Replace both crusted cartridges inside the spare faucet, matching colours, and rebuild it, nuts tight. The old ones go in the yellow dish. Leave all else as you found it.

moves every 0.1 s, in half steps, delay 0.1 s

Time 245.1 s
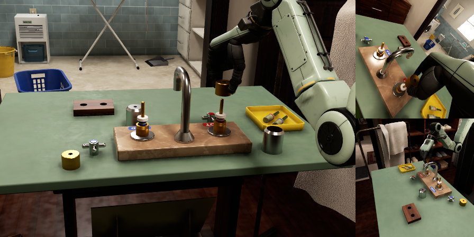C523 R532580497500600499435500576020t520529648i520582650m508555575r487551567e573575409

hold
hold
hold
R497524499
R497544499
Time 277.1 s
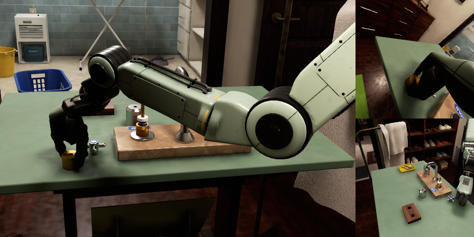C523 R444615458500600499423501564020t520529648i520583650m508552588r487548578e538566398

Rm500500496r500500496
Rt501518496i502483496m500500496r500500497
R496506500m500500496r500500497
Rt502518496m500500496r500501497
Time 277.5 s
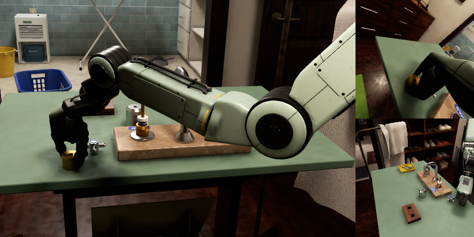C523 R444615458500600500423501564018t519529648i520582650m508552583r487548573e538567398

Rm500500496r500501497
hold
Rm500500497r500501497
R497490504
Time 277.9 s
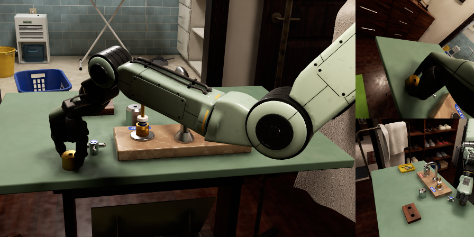C523 R444615458500600500423501564018t519530648i520582650m508552579r487550570e539567397

R501464506m500501498
R508444512r500502499
R520440517
R530444525500496500500m500501499
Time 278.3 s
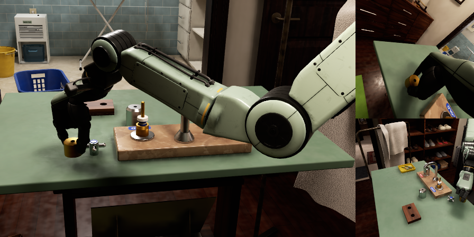C523 R447603460500600500423500564019t519530648i520583650m508553577r487552568e539566399

R540450531500488500500
R548454539499484498500
R555456544499480498500
R560458549499478498500
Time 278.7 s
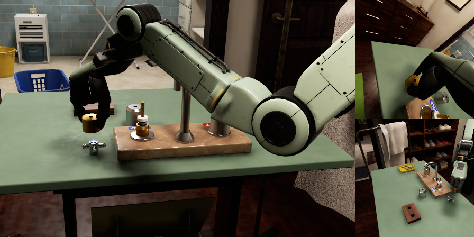C523 R458591468500600500416500554019t519530648i520583650m508554576r487552568e543567403

R564462549497480499500
R565464550497482499500
R565464550499482498500
R561472548499484498500
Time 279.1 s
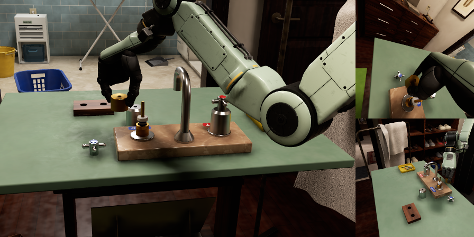C523 R473582479500600500409500541019t519530648i520583650m508554576r487552568e548566412

R556488541499486498500
R539498530499490498500
R514502515
R499504503500498500500
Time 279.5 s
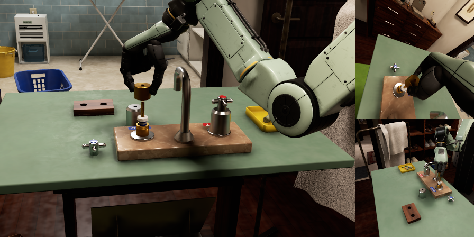C523 R482580486500600499406500534019t519530648i520583650m508554576r487552568e552565416

hold
R496504500499500498500
hold
hold
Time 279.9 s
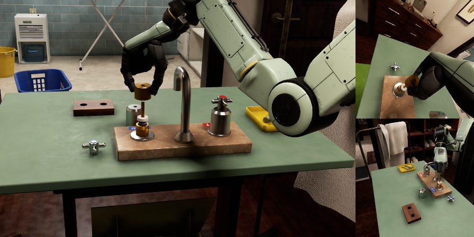C523 R482580486500600499406500533019t519530648i520583650m508554576r487552568e552565416

R498524501
R498542501
R498546501
R496538502
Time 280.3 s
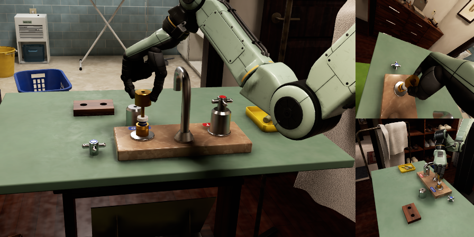C523 R482587486500600499406501533019t519530648i520583650m508554576r487552568e553567415

R496526502
R497516499
R497512499
R497512499
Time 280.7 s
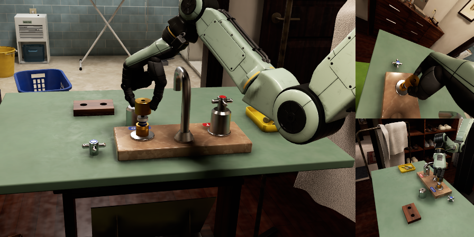C523 R482591486500600499406500533019t519530648i520583650m508554576r487552568e554568414

hold
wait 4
R497502499
hold
hold
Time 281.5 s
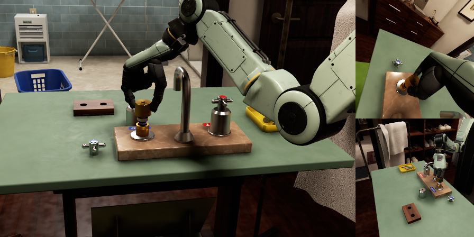C523 R482591486500600499406500533019t519530648i520583650m508554576r487552568e554568413

hold
R497526499t504525493i504475493
R499548498t504527492i504474492
R499542498t504528492i504473492
R497524499500506500500
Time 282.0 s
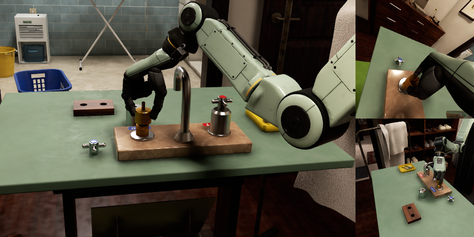C523 R483598485500600499406501533019t520530648i520582650m508554576r487552568e556569412

R496512500500532500500
R497510499500558500500
R497508499501568497500i505472491
R497506499501570497500
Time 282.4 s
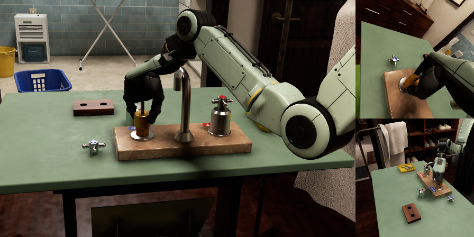C523 R483599486500600499424501565018t521532648i520584650m508554576r487552568e556572406

R497506499502570499500
R497506499502558499500t501516496i502482495
Rt500503499i499497499
Rt500499500i499500500
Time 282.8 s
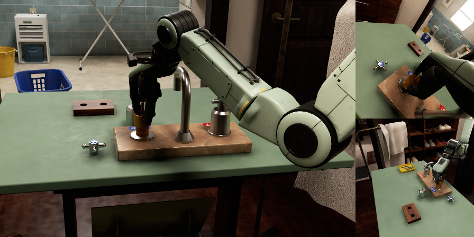C523 R483599485500600499454501589019t520531648i520584650m508554576r487552568e553572402

R498506501500498500500i499500500
R487508504495496498500t501499500i500501500
R462512514485498492500
R445514525476498487500t500497500i500504500
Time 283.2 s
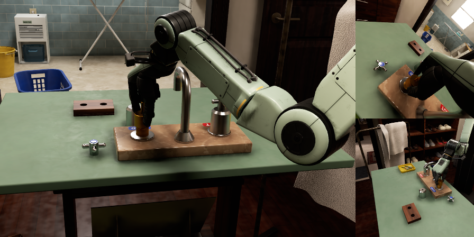C523 R480600486503600494453507588027t520524649i520586651m508554575r487552568e550569406

R447514533475496486500t501497500i500506500m500500503r500498505
R461512539475496486500t499499499m500498509r500497508
R481508543479494488500t497501499m500499510r500497508
R496506546486492494500t495503499m500499509r500499506
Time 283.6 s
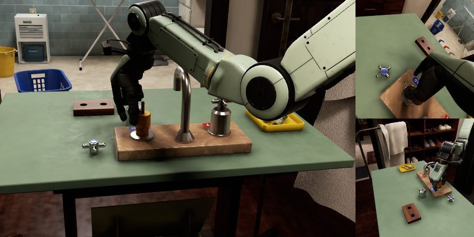C523 R472602492514596476452528583035t526518649i520592651m508552583r487549575e537555420

R516504541494492496500t492503499m500500506r500500504
R533504535499492498500t489501500m500500503r500500503
R543506515500492500500t487496500
R546506493498492501500t487491501m500501501
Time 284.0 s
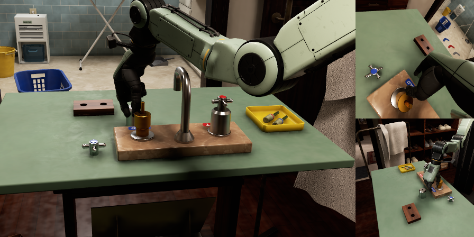C523 R477602499517595474448531580023t520529647i520592651m508552589r487549579e538552425

R531506472498490501500t493488501i500500499
R514504460500490500500t497490501
R497504457502492499500t503497501
R481504462499492498500t506501500
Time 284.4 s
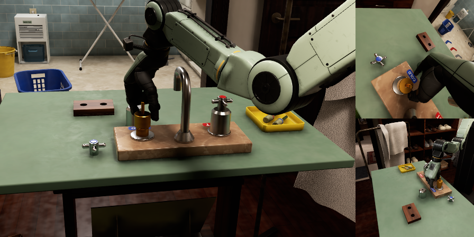C523 R482602491518595475443531576036t513517648i520592650m508553590r487549580e543559419

R468504471497492499500t507503500
R457504485500494500500t507505500
R452504502500494500500t506507500
R453502519500494500500t504509500
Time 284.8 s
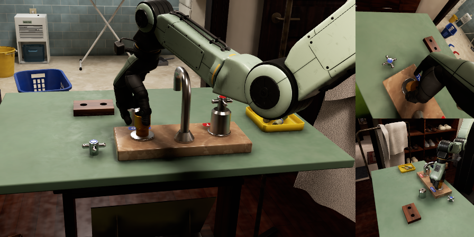C523 R475602487520595476439531573039t521514649i520592650m508553590r487549580e539557418

R469502536500494500500t501510500
R486502545500492500500t498510499
R506504544500492500500t495507499
R524504539500494500500t492504499
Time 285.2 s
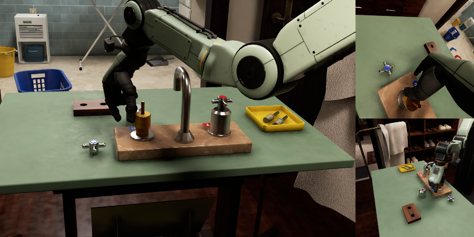C523 R471602494522595477435531569026t529527648i520592650m508553590r487549580e535550424

R537506524500494500500t489498500
R542506504500492500500t490493501
R539506483498492501500t493489501
R525506465500492500500t497487502
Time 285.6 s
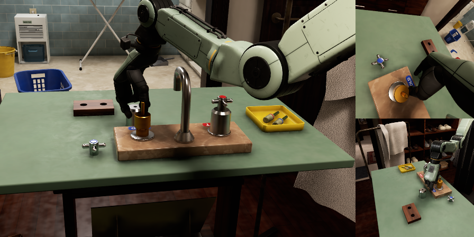C523 R479602496522595478431531566024t515529647i520592650m508553590r487549580e540554424

R506506457499492498500t501488501
R489504456499492498500t504491501
R472504465499492498500t506496501
R461504475499494498500t506499501
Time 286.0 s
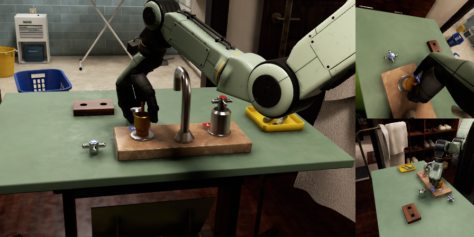C523 R479602487524595480427531561039t516514649i520592650m508553590r487549580e541558419

R457504494500494500500t505503500
R456504511498494501500t504506500
R465502528498494501500t501508500
R477504540500492500500t498509500
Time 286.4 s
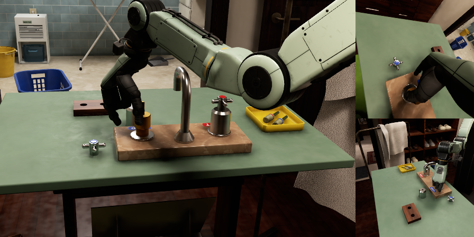C523 R470602487525595481424532557039t525514649i520592650m508553590r487549580e536553421

R497504544500492500500t495509499
R518504545500494500500t492507499
R537506533500492500500
R546510515500490500500t487495500
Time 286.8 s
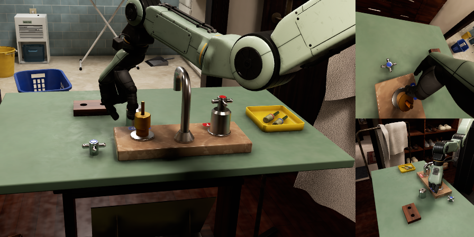C523 R472601495526595482421532553021t524532647i520592650m508553590r487549580e535549427

R546510493500492500500t490489501
R535508472500492500500t494487501
R515504457500492500500t499489501
R498504454499492498500t502492501
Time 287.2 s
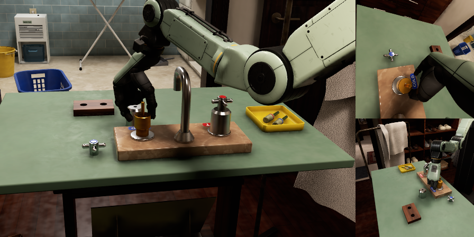C523 R480602491526595484418531548033t512520648i520592650m508553590r487549580e541556422

R481504461499492498500t504496501
R467504469499494498500t506500500
R457504485499494498500t505503500
R451504500500494500500t505506500
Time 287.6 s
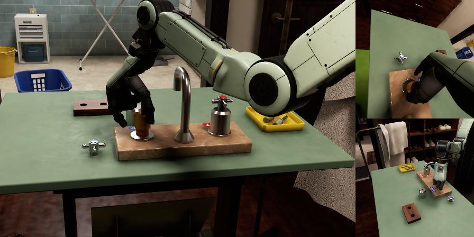C523 R475602484528595486416532543042t518512649i520592650m508553590r487549580e539556419

R456502519500494500500t503509500
R467502537500492500500t500511500
R485504547498492501500t497510499
R510504551500494500500t494508499
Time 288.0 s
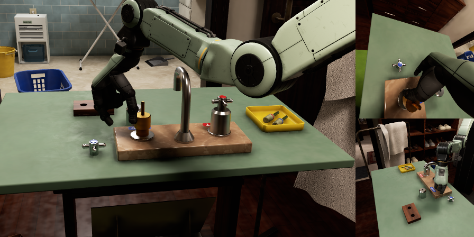C523 R467602489529595487413532538031t528522649i520592650m508553590r487549580e533548425

R532504542503492505500t491502499
R544502525504492512500t491496500
R548502503506494517500t493492501
R545498482510492524500t495489501
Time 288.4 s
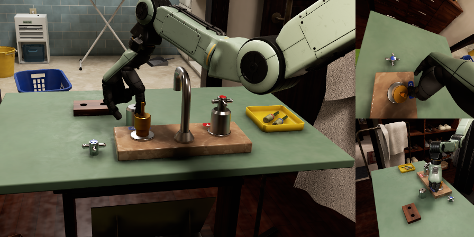C523 R475601495522597491409523535026t516527647i520592650m508553590r487549580e541554425

R536496464511494526500t499492501
R531496454509498527500t501493501
R524496454507500523500t504500501i500499500
R512500474504502512500i500496500
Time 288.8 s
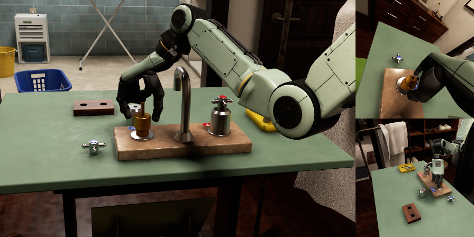C523 R482599486501600499406502534035t516518649i520592650m508553590r487549580e555569412

R501504493499504503500t503502500
R496506502499506498500i500496501
R498506501499506498500i500496501
R497504499500504500500i500496500
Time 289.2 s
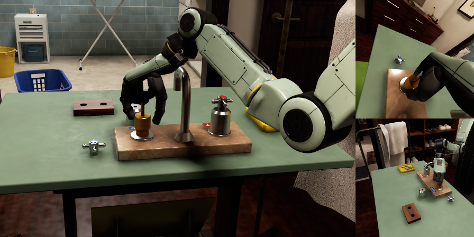C523 R482599485500600500407500537030t519521649i520587650m508553590r487549580e556570411

R498502501500512500500i500493500
R498504501499538498500t501505500i501493499m500500499
R497504499499562498500t501515498i501485497m500500496r500500497
R499504498502570499500t502524495i503476493r500500496
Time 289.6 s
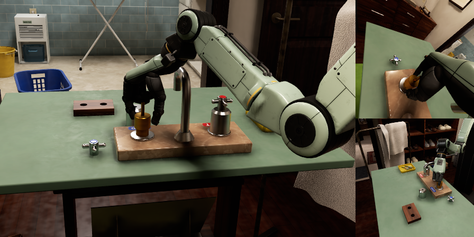C523 R482599485500600499420500560023t520526648i520584650m508553588r487549579e556572406

R499506498501572497500t502524493i504473491m500500496
R502504499499572498500t502524494i505470491m500500496r500500497
R502504499499572498500m500500496r500500497
R500504500501570497500t501523494m500500496r500500497
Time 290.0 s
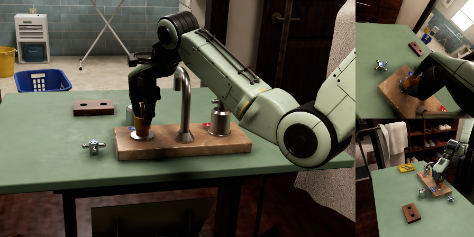C523 R482599485499600499463501593018t521530648i521582650m508553583r487549574e552572402

R499504498501556497500m500500496r500500497
R499504498501530497500i504471490m500500496r500501497
hold
Rm500500497r500501497
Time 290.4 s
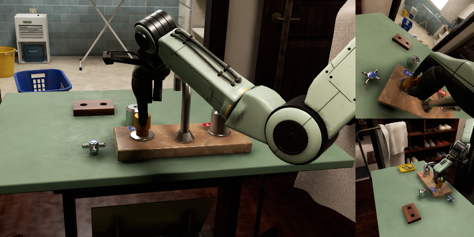C523 R482599486500600500489500599018t520530648i520582650m508553578r487550571e548570401

hold
Rt501513497i503484496r500500499
R502504499499498498500t500501500i500498500m500500501r500500501
Rt500499500i500501500m500500502r500500502
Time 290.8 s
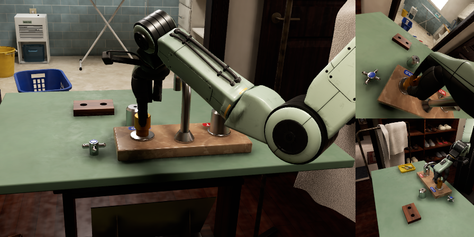C523 R482599485500600500488500599019t521529648i520583650m508553577r487550569e548570401

hold
R499506498497484499500t499499500
R497506499498456501500i500500499
R496504500500436500500t500496500i500503500
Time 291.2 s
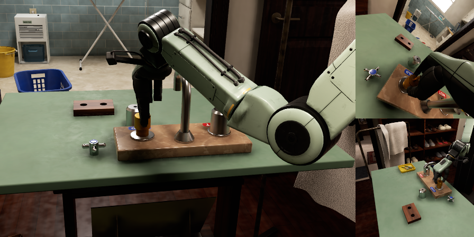C523 R483599485500600499472501596022t520528648i520586650m508553578r487550571e551571401

R498504501500428500500t500494500i500505499m500499505r500499504
R496504502498428501500i500505499m500500507r500499506
R496504502498430501500t499504501i500500499m500500510r500499508
R498504501499430503500t499505500i500501500
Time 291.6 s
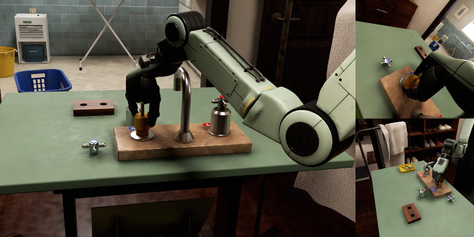C523 R483599485501600500426501567029t520524648i520591649m508553585r487549577e556572405

R497504499499432503500t499505500i500501501
R496502502498456501500t500505500
R496504502498484501500
hold
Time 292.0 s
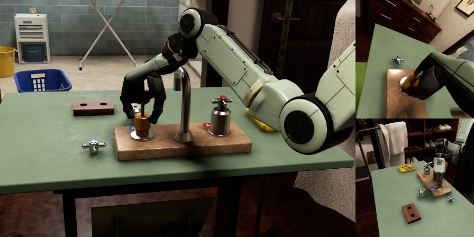C523 R483599485500600500408500538024t520529649i520592650m508553589r487549579e557570410

R497504499499502498500t500504499i500494499
R497504499499524498500t501513497i502485498m500500497r500500497
R496504500499554498500t502522494i503476495m500499496r500500496
R495504498501568497500t503525492i504476494
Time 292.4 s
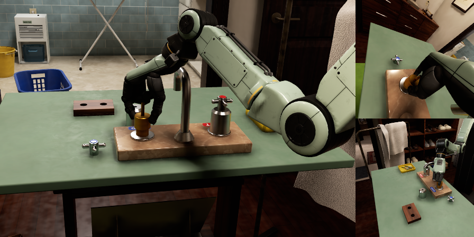C523 R483599485500600499417501556018t519532648i520585649m508553587r487549577e557572407

R495504498502572499500t503528491i503475493m500500496r500500497
R496502500502572499500m500500496r500500497
R496502502501572497500t504527491m500500496r500500497
R496502502499572498500m500500496r500501497
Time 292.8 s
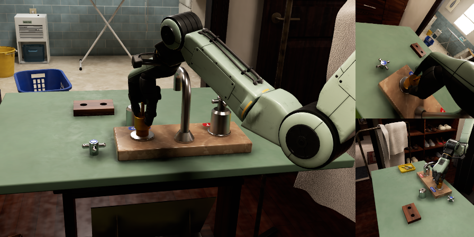C523 R483599485500600499458500591017t519532648i520585649m508552582r487549573e553572402

R496502502501566497500m500500496r500501497
R496502502501540497500
Rm500501497r500501497
R499502503499504498500
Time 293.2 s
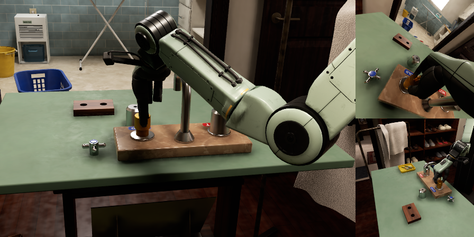C523 R482599485500600500488500599017t519532648i520585649m508553578r487550570e548571401

hold
Rt504527491m500501499r499501499
Rt503521494i503481495r500501499
R499502503500496500500t501507499i501494499r500501500
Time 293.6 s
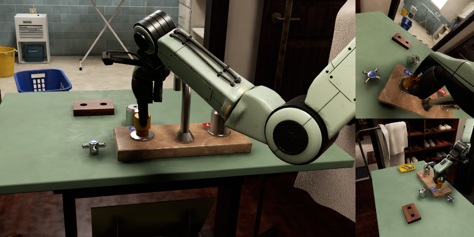C523 R482599485500600500489500599018t519532648i520585649m508554576r486551568e548570401

Rt500499500i500501500m500499501r501499501
Rr500499501
R496504502499494498500t499500500
R496504502499468498500i500501500
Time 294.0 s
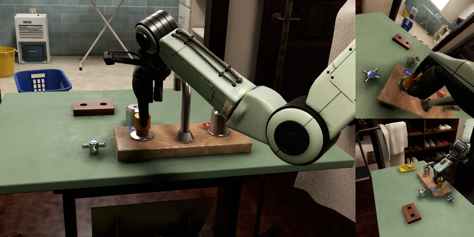C523 R483599485500600500486500599021t520529649i520586649m508553577r487550569e549571401

R498504501498440501500t499499499i500503500
R498504501498430501500t500497499i500504500
R498504501500428500500
R496504500498428501500t500501500i499499500m500499513r500498511
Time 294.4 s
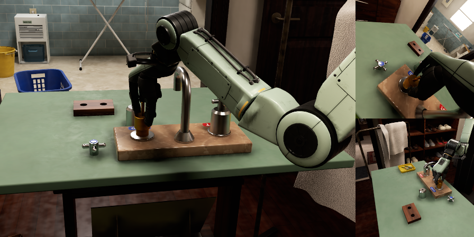C523 R483599485501600500441501581026t519527648i520590649m508553577r487550569e555572403

R495506498498428501500t500503501i499497501
R497504499499428503500
R497504499499442503500t500503500i500496500
R496504500498472501500t500505500i501493500
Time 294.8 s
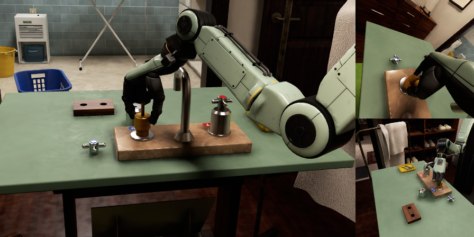C523 R483599485500600500409500541021t520529649i519588650m508552589r487548579e557570410

Ri501496500
Rt500504499i501495499m500501500
R497504499500514500500t501515496i502485496m500500497r500500497
R497506499500544500500t503525492i504475493m500499496r500500496
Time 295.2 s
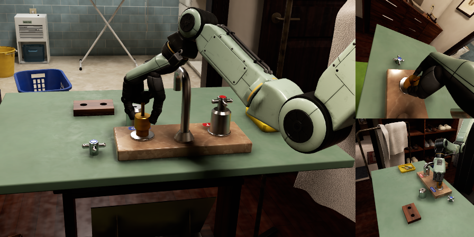C523 R483599485500600499409500542019t519531649i520585650m508553589r487548579e557570410

R497504499501564497500t503525492i503475493m500500496
R497504499501570497500t504522494i502479495m500500496r500500497
R497504499501572497500t506524493i503476493m500500496r500500497
R498504501501574497500t508527492i503474492m500500496r500500497
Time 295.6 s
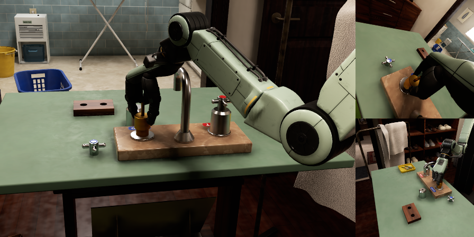C523 R482599485500600499441501581018t515532648i521584650m508553585r487549574e555572403

R501504502501574497500m500500496r500501497
R500502500501572497500t511527492m500500496r500501497
R492502497502554499500m500500496r500501497
R492502497501526497500
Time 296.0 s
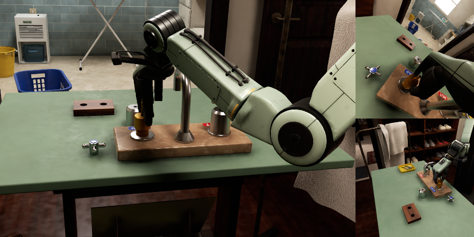C523 R483599485499600499486501599016t512533648i521583649m508553579r487550570e549571401

Rt516526492m500500497r500501498
hold
Rt514525493i503477494m500501498r500501498
R487502500500500500500t505512498i501489498m500501500r500500499
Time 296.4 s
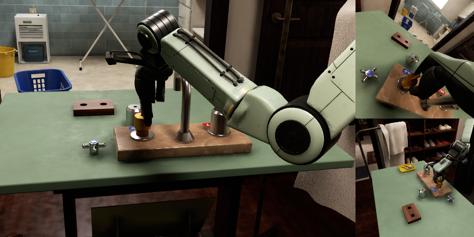C523 R484599485500600499489501599015t515533648i520582649m508553577r487551568e549571401

R487502500500498500500t498500500i500501500m500500501r500499501
R488502499500496500500t498499500
R488504499500496500500i500501500
R491504500500496500500t501499500
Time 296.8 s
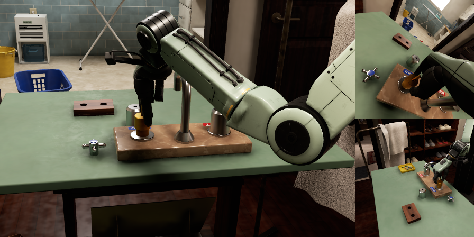C523 R483599485500600500486500599019t512531648i520586650m508553577r487550569e549571401

R495504498498496501500t501499500i500500499
R498486501498500501500t502495500i500504500m500500502r500500501
R499460503500508500500t504494500m500499506r500499505
R496444502499510498500t504494500i500504500m500499506r500499505
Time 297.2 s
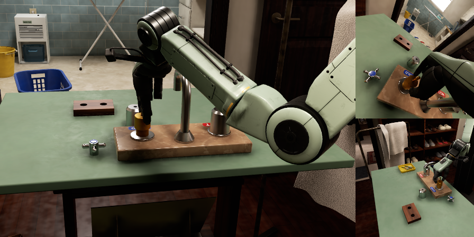C523 R483594485500600500487500599025t514526648i519589650m508553580r487549571e548570402

R496440500499504498500t504494500i500506500m500500507r500499506
R492454520t503492500i500508500m500500506r500500505
R485474552t502490500i500510500r500500504
R480496577i500506500m500500503r500500503
